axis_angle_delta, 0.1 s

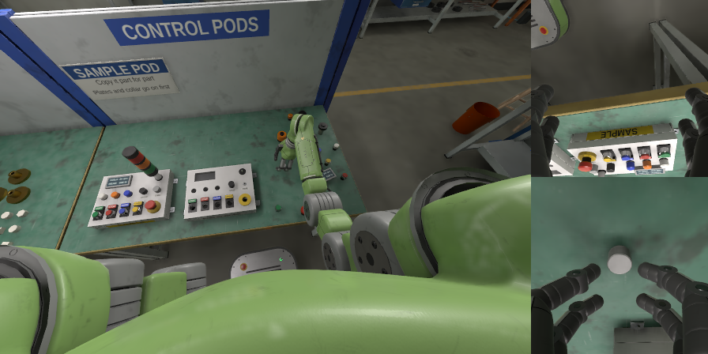R 536 -163 39, 1 24 -97, -100 4 0, 36, tips 18 -26 146, 18 27 146, -18 26 147, -18 -26 146. L 151 576 124, 31 -9 -95, 28 96 0, 126, tips 18 74 147, 18 -74 147, -18 -74 147, -18 74 147. Base. Head -10 62. Camera 95 -10 767, 46 -8 -88, -18 -98 0

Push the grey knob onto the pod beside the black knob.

right position: -0.1 0.0 -1.4; rotation: -0.44 0.83 -0.34 0.1; gripper: 3.6; thumb: 0.0 0.0 0.0; index: 0.0 0.0 0.0; middle: 0.0 0.0 0.0; ring: 0.0 0.0 0.0
left position: 0.0 0.0 0.0
base: 0.0 0.0 0.0
